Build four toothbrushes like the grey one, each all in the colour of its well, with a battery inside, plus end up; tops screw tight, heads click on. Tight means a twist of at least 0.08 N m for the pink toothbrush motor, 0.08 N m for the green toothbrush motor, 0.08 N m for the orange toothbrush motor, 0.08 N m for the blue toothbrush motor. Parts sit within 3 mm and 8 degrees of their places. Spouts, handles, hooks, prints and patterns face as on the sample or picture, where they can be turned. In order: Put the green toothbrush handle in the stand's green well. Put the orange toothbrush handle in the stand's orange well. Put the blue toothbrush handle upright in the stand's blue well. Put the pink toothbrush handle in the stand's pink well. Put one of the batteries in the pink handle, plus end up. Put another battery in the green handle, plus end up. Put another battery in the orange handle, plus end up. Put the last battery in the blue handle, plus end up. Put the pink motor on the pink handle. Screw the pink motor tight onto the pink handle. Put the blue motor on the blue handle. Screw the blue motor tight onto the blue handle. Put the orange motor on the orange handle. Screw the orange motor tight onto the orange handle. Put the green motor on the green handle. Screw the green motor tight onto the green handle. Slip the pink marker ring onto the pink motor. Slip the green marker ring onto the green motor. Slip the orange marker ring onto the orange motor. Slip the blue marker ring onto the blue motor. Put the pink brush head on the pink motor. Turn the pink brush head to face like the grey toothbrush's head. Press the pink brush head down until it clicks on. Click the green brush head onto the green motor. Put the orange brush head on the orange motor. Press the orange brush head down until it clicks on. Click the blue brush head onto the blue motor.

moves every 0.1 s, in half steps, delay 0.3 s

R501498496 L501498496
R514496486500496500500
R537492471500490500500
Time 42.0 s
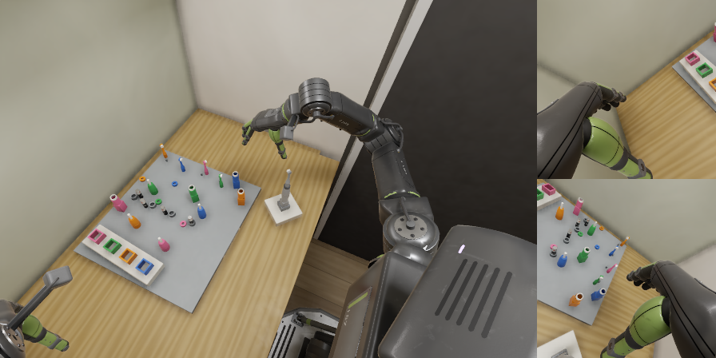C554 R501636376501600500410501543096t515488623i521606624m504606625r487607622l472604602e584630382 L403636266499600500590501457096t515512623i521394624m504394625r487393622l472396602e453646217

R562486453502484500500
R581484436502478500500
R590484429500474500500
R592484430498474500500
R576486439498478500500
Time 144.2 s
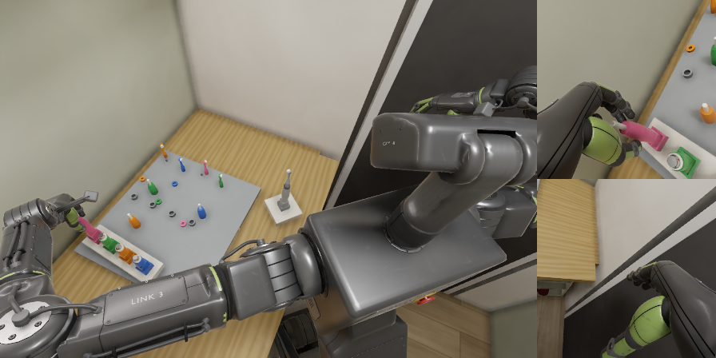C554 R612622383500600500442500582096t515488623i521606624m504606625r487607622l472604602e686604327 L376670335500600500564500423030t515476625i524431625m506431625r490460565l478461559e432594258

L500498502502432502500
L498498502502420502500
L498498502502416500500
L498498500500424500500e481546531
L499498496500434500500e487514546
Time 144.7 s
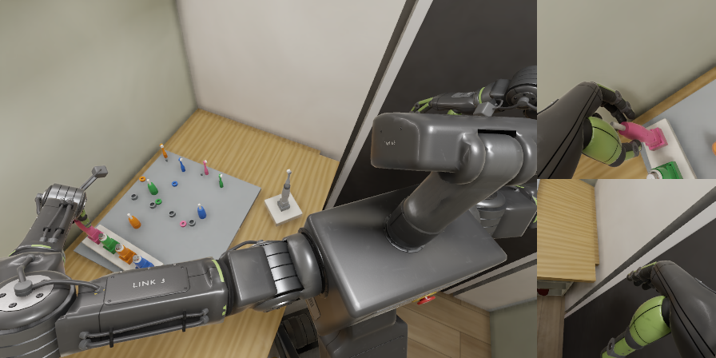C554 R612622383500600500442500582096t515488623i521606624m504606625r487607622l472604602e686604327 L377670335500600500596500474030t515476625i524431625m506431625r490460566l478461559e430593264

L498498498500436500500e497466568
L500496500500426500500
L502496502500414500500
L504500503500420500500e508478601
L502500502498436500500
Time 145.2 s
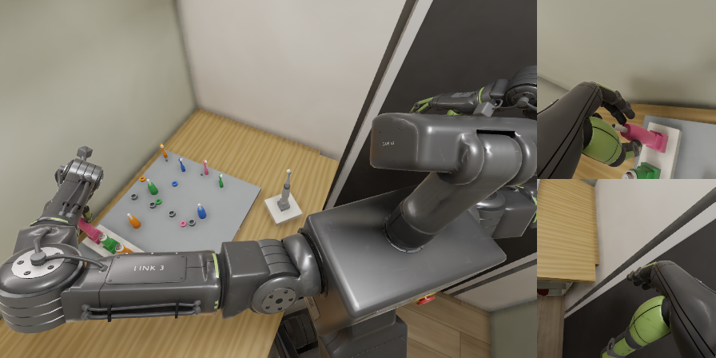C554 R612622383500600500442500582096t515488623i521606624m504606625r487607622l472604602e686604327 L376670334500600500591500540030t515476625i524431625m506431625r490460566l478461559e428593279

L502498500500464500500
L502498498500488500500
L501498496
hold
hold
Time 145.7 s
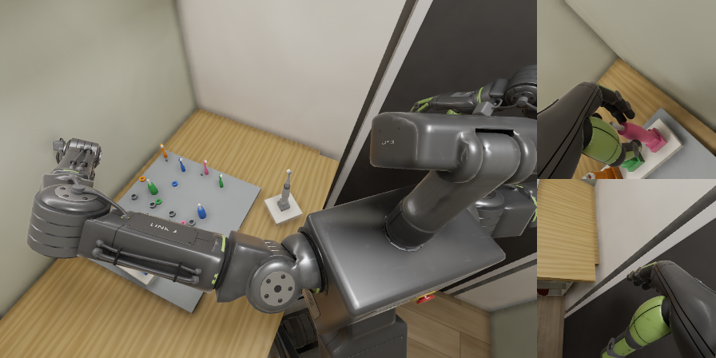C554 R612622384500600500442500582096t515488623i521606624m504606625r487607622l472604602e686604327 L376670335500600500563500578030t515476625i524431625m506431625r490460566l478461559e429591295

hold
L500500498t500494500i500504500m500505500
hold
L500500498i500504500m500505500
Lt500495500i500504500m500505500
Lt500498500i500504500m500505500
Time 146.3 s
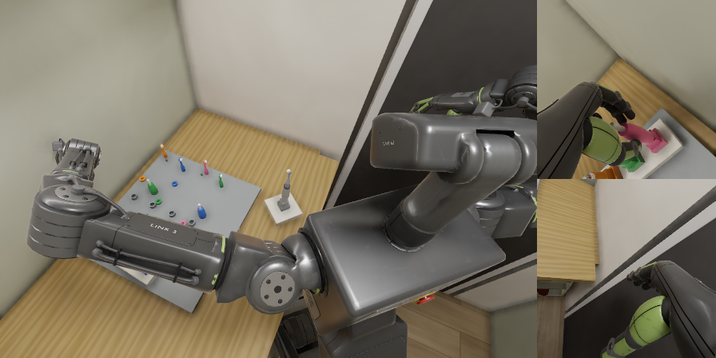C554 R612622384500600500442500582096t515488623i521606624m504606625r487607622l472604602e686604327 L376670335500600500563500578023t515472625i524434625m506434626r490460566l478461559e429591295

Lt500501499i500504500m500501499
Lt500501499i500504500m500500499
L502500500500504500500i500504500
L502498500500524500500i500505500
L500496498500550500500i499501500
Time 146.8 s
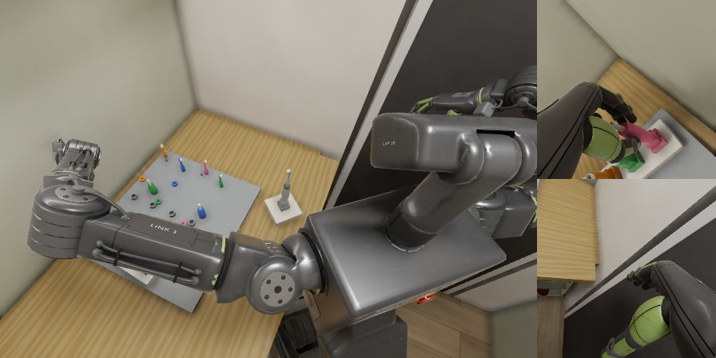C554 R612622384500600500442500582096t515488623i521606624m504606625r487607622l472604602e686604327 L376671335500600500563500578019t515472624i524439625m506437625r490460566l478461559e429591295

L500498498500574500500t500492499i499502499m500503499r500500499
L502498498500588500500t501487497i499504498m500506498r500500497l501500497e496514400
L504498501500592500500t501483495i499506497m499508497e502516401
L504500501502586500500t500483494i499507497m499510496r500500497e507510420
L504500503500588500500t500482494i498507497m499511495r500500497l501500498e515492433
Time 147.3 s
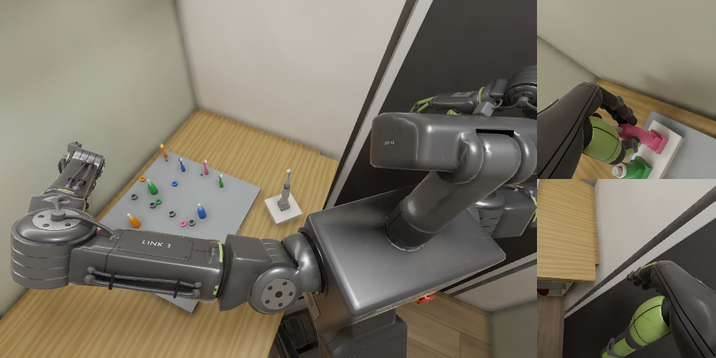C554 R612622384500600500442500582096t515488623i521606624m504606625r487607622l472604602e686604327 L376670335500600500593500537014t516469624i524443625m506437625r490460565l478461559e428592279

L504498501500592498500t500481493i498507497m500513494l501500498
L502498498500586498500r500500497l500500498
L500498498500570500500t500480493i499508498m500513495l500500498
L500498498500558502500r500499497l500500498
L498498498500554500500
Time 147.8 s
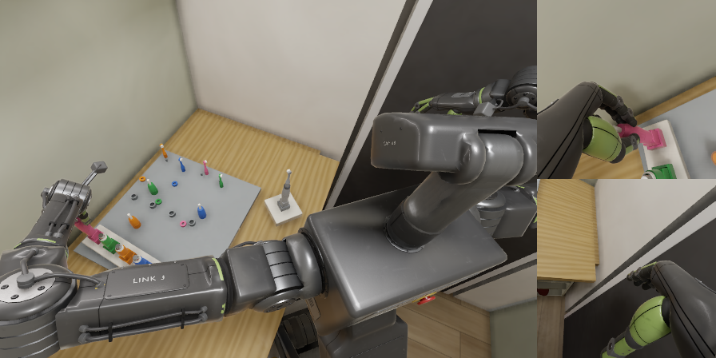C554 R612622383500600500442500582096t515488623i521606624m504606625r487607622l472604602e686604327 L377671335501600500590499456011t517467624i523445624m506438625r490460560l479460555e431590263

L498500498500556500500i498506497r500499498l500499498e497548469
L500500500500558500500
L502500500498560500500
L502500498498566500500t499480492r499499499l500499499
L502500500500574500500
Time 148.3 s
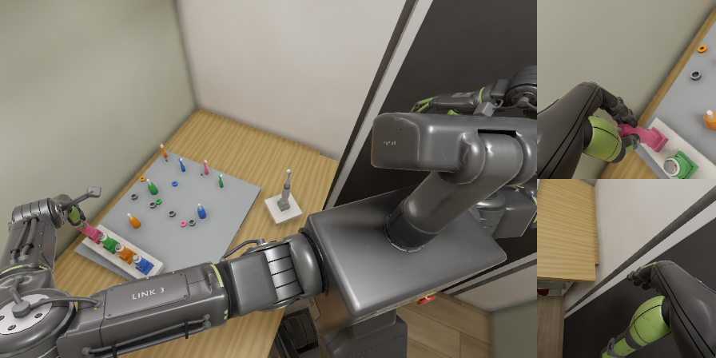C554 R612622383500600500442500582096t515488623i521606624m504606625r487607622l472604602e686604327 L376670335500600501556501417011t516467624i523446624m506438625r490459557l478460552e431598257

L502500500500582500500
L500500500500590500500r500498499
L500500498500594500500
L502500498498578500500
L504500499498558500500
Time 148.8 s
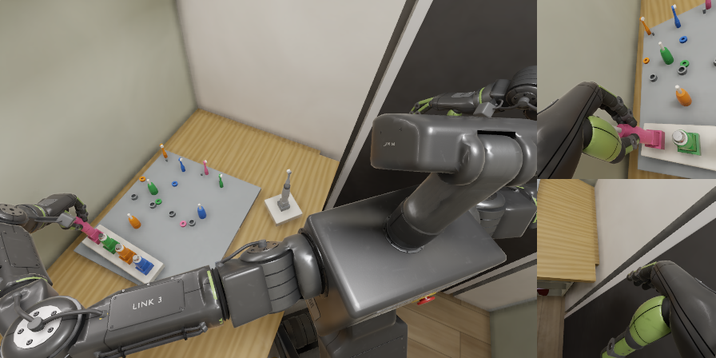C554 R612622383500600500442500582096t515488623i521606624m504606625r487607622l472604602e686604327 L376670335500600501489501401011t516467624i523445624m506438625r490458556l478459551e427615264

L504500499498530502500
L502500498498510502500
Lt498480493m500513494
hold
Lt498486495i500504499m500510496
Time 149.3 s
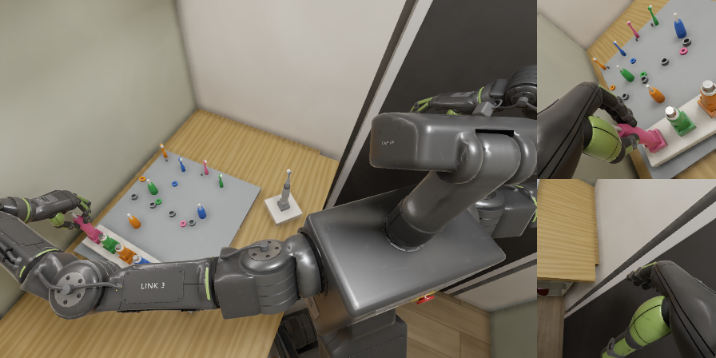C554 R612622384500600500442500582096t515488623i521606624m504606625r487607622l472604602e686604327 L377671335500600501447501415011t516467623i523445624m506438625r490457556l478459551e425625280

L500498500t500496499i500501500m499503499
L500496500t501501500i500498500m499499500
Lt501503500i500496500m500497500
Lt501505500i500493500m500495500
Lt500508500i500486501m501492500r500501502l500501501
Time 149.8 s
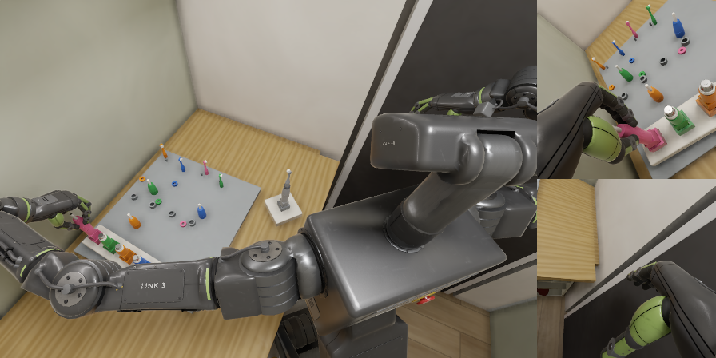C554 R612622383500600500442500582096t515488623i521606624m504606625r487607622l472604602e686604327 L377670334500600500448500415013t515469624i523445624m506437625r490457556l478459551e425625281

Lt500506500m500495500r500502506l501502505
Li501492501r500502504l500501504
Lt500501500r500501507l500501503
Lr500501505l501502503
Lr500501505
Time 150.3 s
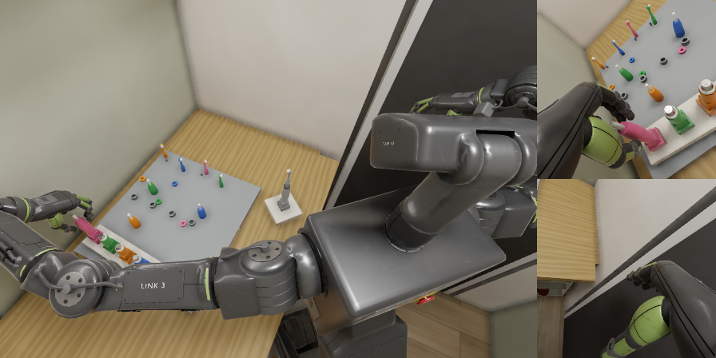C554 R612622383500600500442500582096t515488623i521606624m504606625r487607622l472604602e686604327 L376670334500600500448500415032t516476624i523431625m506429625r490459560l478460555e425625281

Lr500500502l501501502
Lr500500501l500500501
Ll500499501
hold
Ll500499501
L504498501
Ll500500501
hold
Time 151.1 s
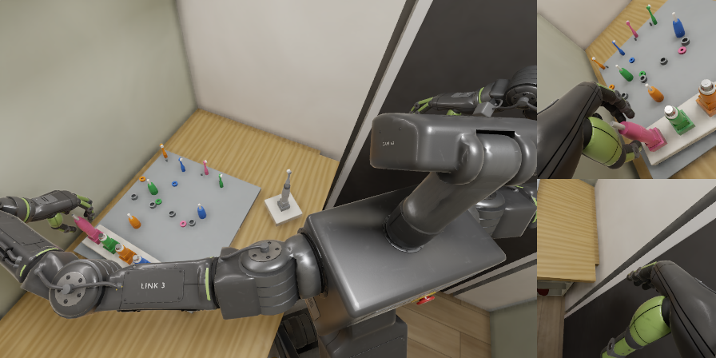C554 R612622383500600500442500582096t515488623i521606624m504606625r487607622l472604602e686604327 L376670334500600500448500415033t515477624i524430625m506429625r490460566l479461559e425625281

hold
L500496500t500501500
Lt500494499i499503499m500503499r500500499l501500499
L502496502t500498500i500501500m500502500r500500501l501500500
L502496500500496500500t500493499i500503499m500503499r500500499l500500499
L502498500500476500500t500502501i500498501m500499501r500500501l500500501
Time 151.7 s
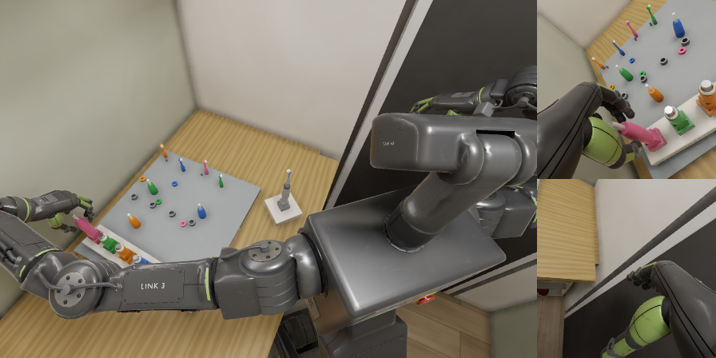C554 R612622383500600500442500582096t515488623i521606624m504606625r487607622l472604602e686604327 L376670334500600500448500415032t515476624i524430625m506430625r490460566l479461559e425625281

L500498500500450502500t500493499i500503500m500504499r500500499l500499499
L502496500500426502500t499503501i500498501m500499501r500500501l500500501
L504494501500412500500i500500501
L504496503502410500500i500499500e520406436
L502498502502414500500
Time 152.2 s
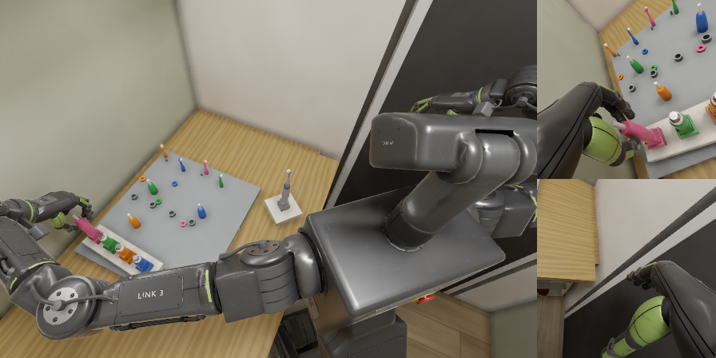C554 R612622383500600500442500582096t515488623i521606624m504606625r487607622l472604602e686604327 L376670334499600499479499402023t515471623i524433625m506433625r490460566l479461559e426619266

L502498502502424500500
L502500502500434500500
L500496502500440500500
L500496502502442500500
L502498502502444500500
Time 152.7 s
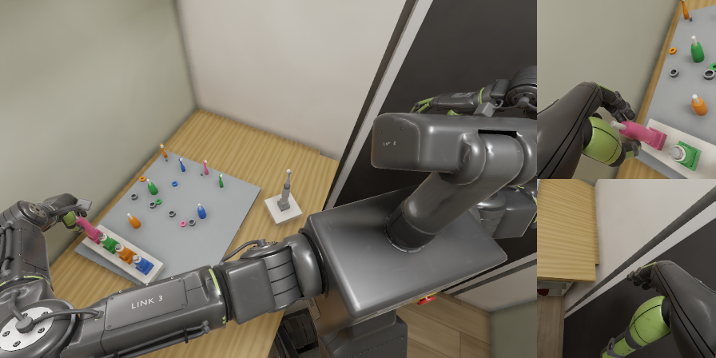C554 R612622383500600500442500582096t515488623i521606624m504606625r487607622l472604602e686604327 L377670335500600499550499413029t515475624i524432625m506431626r490460567l478461560e431599257

L504498503500444500500
L502498502500442500500
L498498502500432502500
L498498502500416502500
L498498500502408502500
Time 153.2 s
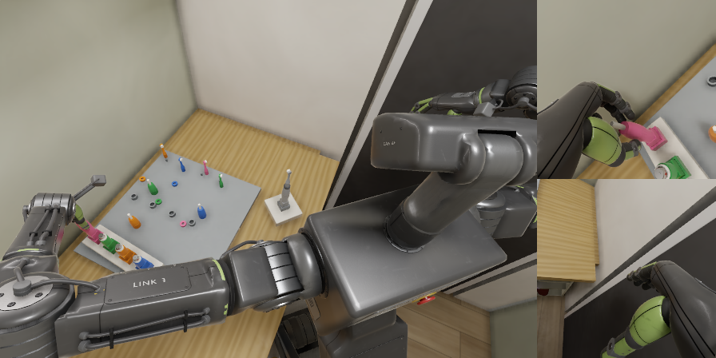C554 R612622383500600500442500582096t515488623i521606624m504606625r487607622l472604602e686604327 L377670335501600500586499450029t515475624i524432625m506431626r490460567l478461560e432588263

L498498498502412502500e482526548
L498498498500416500500
L498496500500412500500e497478593
L502498502500410500500
L503498505500420500500
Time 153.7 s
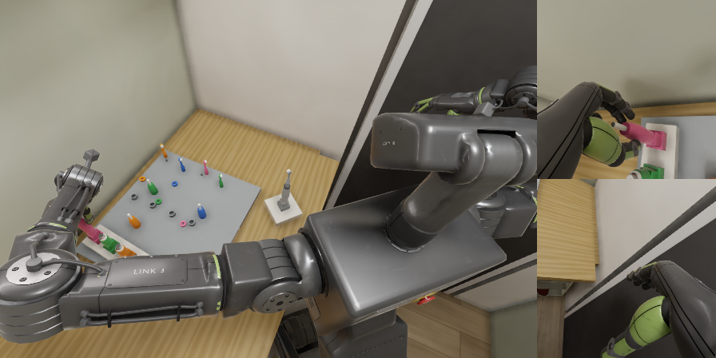C554 R612622383500600500442500582096t515488623i521606624m504606625r487607622l472604602e686604327 L376670334500600500597500526029t515475624i524432625m506431626r490460567l478461560e428593275

L504500501500438500500
L502498498500464500500
L500498498
hold
hold
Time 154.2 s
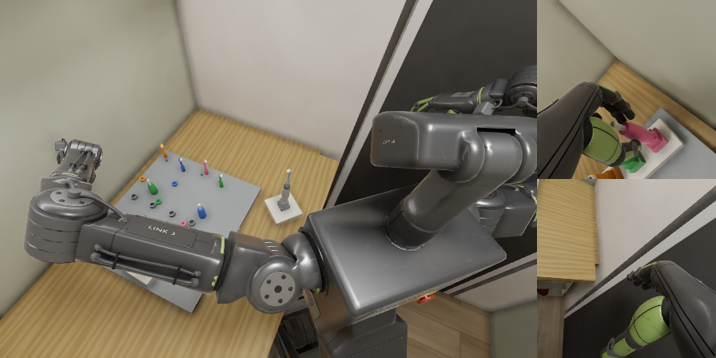C554 R612622384500600500442500582096t515488623i521606624m504606625r487607622l472604602e686604327 L376670335500600500562500578029t515475624i524432625m506431626r490460567l478461560e429591295

hold
hold
L500498498
hold
L500498498
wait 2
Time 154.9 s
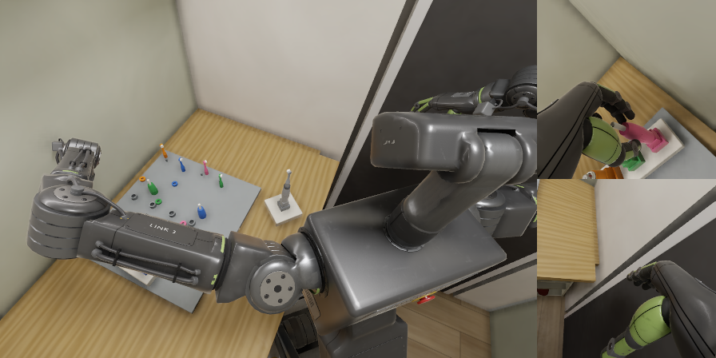C554 R612622384500600500442500582096t515488623i521606624m504606625r487607622l472604602e686604327 L376670335500600500562500579029t515475624i524432625m506431626r490460567l478461560e429591295

L500500500t500494500i500504500m500505500
L500502500
Li500504500m500506500
Lt500496500i500504500m500506500
Lt500501500i500504500m500503500
Li500504500m500500499
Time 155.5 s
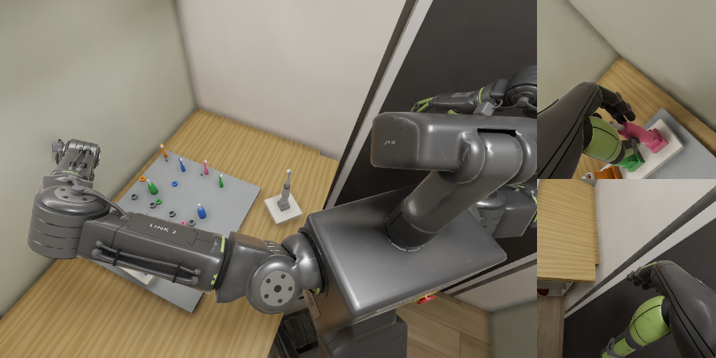C554 R612622384500600500442500582096t515488623i521606624m504606625r487607622l472604602e686604327 L376671335500600500562500579020t515470624i524435625m506435626r490460567l478461560e429591296

Li500505500
hold
Li500505500
Lt501491498i499502499m500503499r500500499l500500499
Lt502486496i499503498m500505498r500500497l501500497
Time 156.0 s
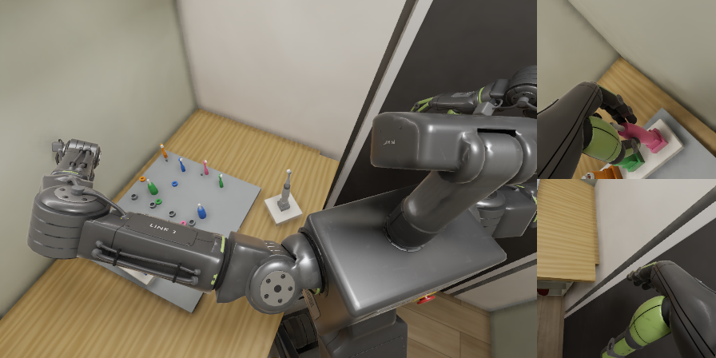C554 R612622384500600500442500582096t515488623i521606624m504606625r487607622l472604602e686604327 L376671335500600500562500579019t515472625i524441626m506437625r490460567l478461560e429591296

L502498500500502500500i499503498
L502498500500514500500t501488497i499506498m500506498r500500497l501499497
L500498500500526500500t501487497i499508498m500507498r500500497l501499497
L500496498500538500500t501484495i498509497m500508497r500500497
L502498498500548500500r500500497l500500498
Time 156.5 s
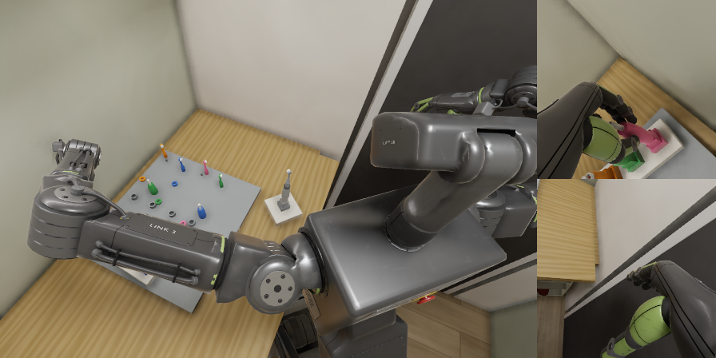C554 R612622384500600500442500582096t515488623i521606624m504606625r487607622l472604602e686604327 L376671335500600500565500576015t515469624i524440625m506437625r490460564l479461557e429591294

L502498498500552500500t501483495i498509497m500508497r500500497l500500498
L502498500500552500500l500500498
L502498500502554500500r500499497l500499498
L502498500502552500500e500522437
L502498500500552500500
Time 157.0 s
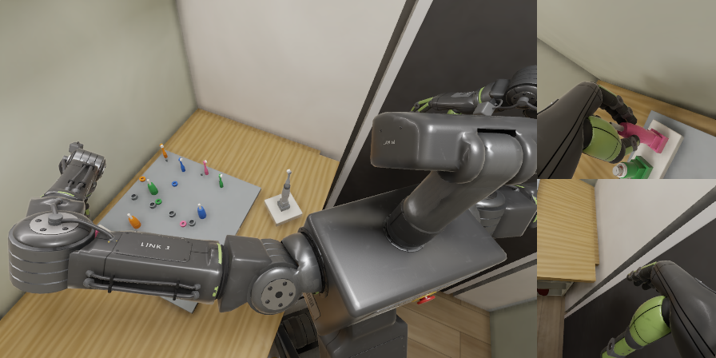C554 R612622383500600500442500582096t515488623i521606624m504606625r487607622l472604602e686604327 L376671335500600500591500542014t515469624i524441625m506438625r490460559l479460553e428592281

L502498500500552500500e506512450
L502498500500552500500r499499499l500499499
L502498500500552500500
L502498500500552500500
L502498500500552500500t500483495r500498499
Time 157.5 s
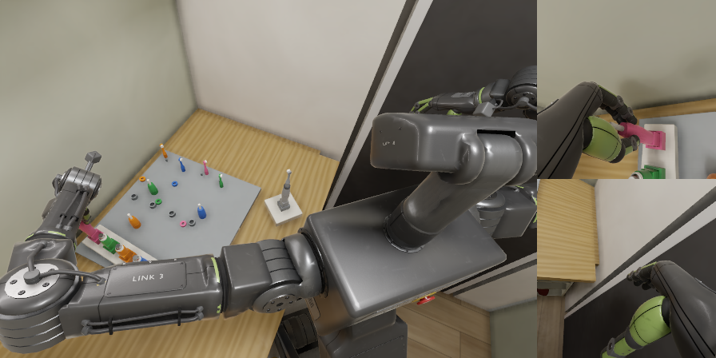C554 R612622383500600500442500582096t515488623i521606624m504606625r487607622l472604602e686604327 L376671335500600500600500494014t515469624i524442625m507438625r490459557l479459552e429596266

L502498498500552500500
L502498498500552500500
L500498498498554500500
L500500500498552500500
L500500500500552500500
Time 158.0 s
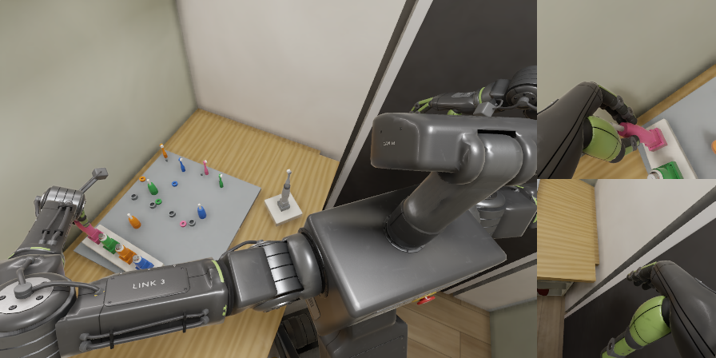C554 R612622383500600500442500582096t515488623i521606624m504606625r487607622l472604602e686604327 L377671335500600500585500447014t515469624i524442625m507438625r490457556l478458551e432590261

L500498498500554500500
L502500498500554498500i499508497
L502500500500554498500
L502500500500554500500
L502500500500554502500
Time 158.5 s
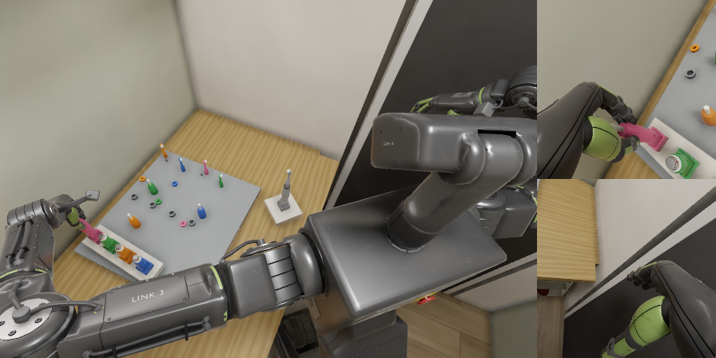C554 R612622383500600500442500582096t515488623i521606624m504606625r487607622l472604602e686604327 L376671335500600501551500414014t515469624i524442625m507438625r490457556l478458551e431599256

L502500500500554502500
L502498500498554500500t501482494m499509496
L502498500498554500500t501480493i498509497m499510496
L500498500500554500500t501483495i498507498m499509497
L500498498500554500500
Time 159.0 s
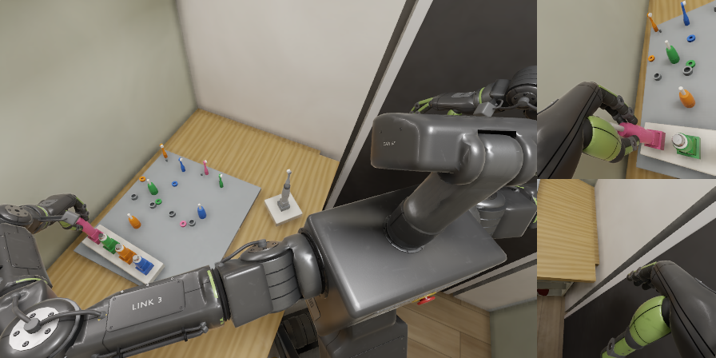C554 R612622383500600500442500582096t515488623i521606624m504606625r487607622l472604602e686604327 L377671335500600500504500400014t515469624i524442625m506438625r490457556l478458551e428611260

L502500498498552500500t501482494i498508497m500509496
L502500498498544500500
L502500500498534500500t501480493i498509496m500510495
Lt501478492i498510496m500511495
L502498500500506500500t501480493i498509497m500510496
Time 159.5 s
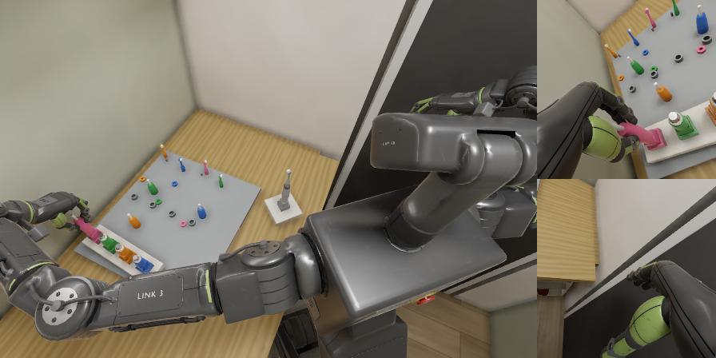C554 R612622383500600500442500582096t515488623i521606624m504606625r487607622l472604602e686604327 L376671334501600501458501409014t515469624i524442625m506438625r490457556l478458551e425624275

L502498498t501482494i498507497m500509496
Lt501484495
Lt500488496i499505498m500507497
Lt500496499i500502500m500502499
L502496500t500501500i500499500m500499500
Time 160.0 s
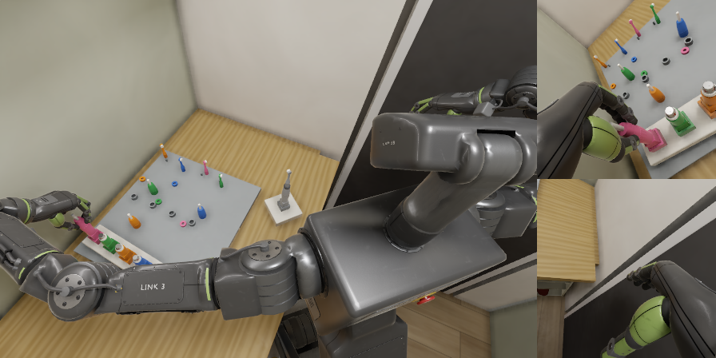C554 R612622383500600500442500582096t515488623i521606624m504606625r487607622l472604602e686604327 L377671334501600501450501413014t515469624i523442625m506438625r490457556l478458551e425625279

Lt500503500i500497500m500497500
L500498500500496502500t500505500i500495500m500495500
L500498500500474502500t500506500i500489500m500492500r500502504l500501504
L500496500500446502500t500504500i500492500m500495500r500501503l500501503
L502494500500422500500t500501500m500499500r500502507l501502506
L504494503500410500500r500500504l500500503
L506496503502412500500r500500504l500500503
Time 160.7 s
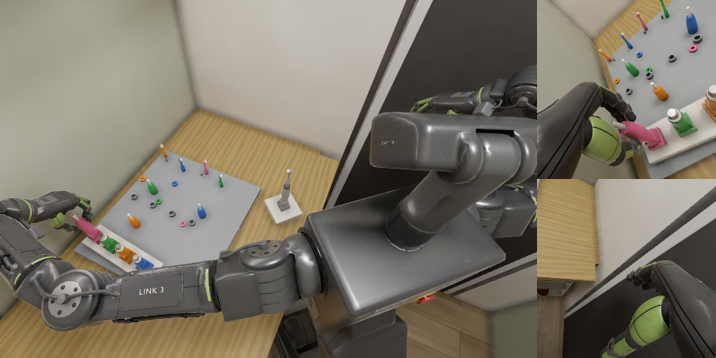C554 R612622384500600500442500582096t515488623i521606624m504606625r487607622l472604602e686604327 L376671334500600500468499405030t515476625i524432625m506430625r490458559l478459553e426622270

L504498503502420500500r500500502l500500502e519426467
L500498502500428500500r500500502
L500498502500434500500
L500498502502440502500r500501501l501500501
L502498502502444502500r500501501
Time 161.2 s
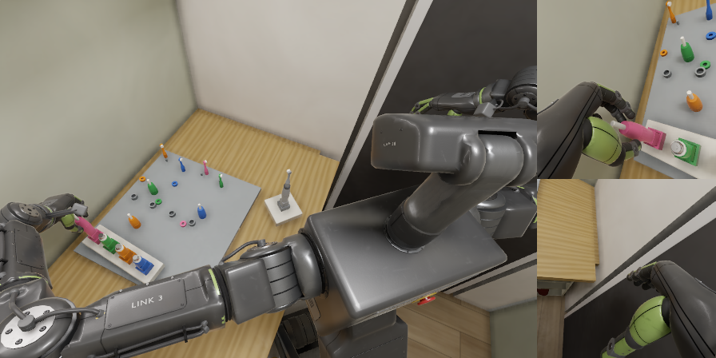C554 R612622383500600500442500582096t515488623i521606624m504606625r487607622l472604602e686604327 L376670334500600499542499409029t515475625i524431625m506431625r490459564l478460558e430600257

L502496502502446500500
L503498505500444498500r500500501l500501501e504458541
L501500504500440500500e497494522
L498498502502438502500
L496496499502432502500
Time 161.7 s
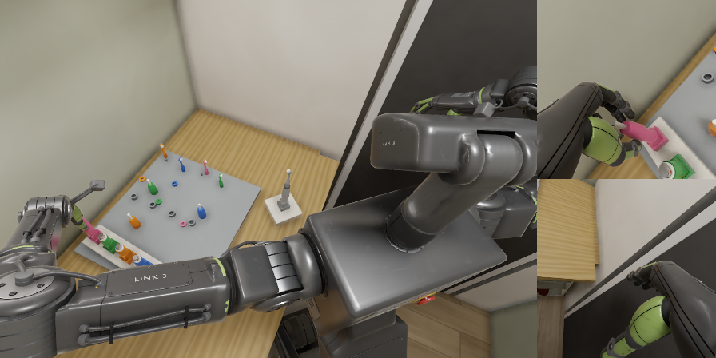C554 R612622383500600500442500582096t515488623i521606624m504606625r487607622l472604602e686604327 L377671335501600500582499442029t515475625i524431625m506431625r490460566l479461559e433585265

L498496500500416500500
L498498500500402500500e484514562
L496498497500396500500
L500498500500398500500
L504500503500412500500
